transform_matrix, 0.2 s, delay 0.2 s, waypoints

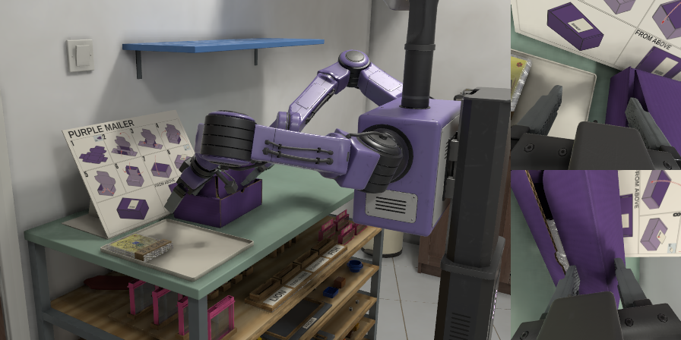R 531 -34 118, 71 -1 -71, 71 -1 71, 52. L 592 159 88, 62 -15 -77, -2 -98 18, 94. Base. Camera -230 1247 536, 47 -84 -27, -87 -49 0
right matrix: 0.017 0.706 0.708 0.531 1.000 -0.012 -0.011 -0.034 0.001 0.708 -0.706 0.118; gripper: 0.052
left matrix: 0.782 -0.017 0.623 0.592 0.102 -0.983 -0.154 0.159 0.615 0.184 -0.767 0.088; gripper: 0.094
base: 0.000 0.000 0.000

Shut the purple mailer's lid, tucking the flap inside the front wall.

right matrix: 0.016 0.848 0.529 0.513 1.000 -0.013 -0.011 -0.033 -0.002 0.529 -0.849 0.103; gripper: 0.064
left matrix: 0.784 -0.020 0.621 0.592 0.080 -0.988 -0.133 0.159 0.616 0.154 -0.773 0.079
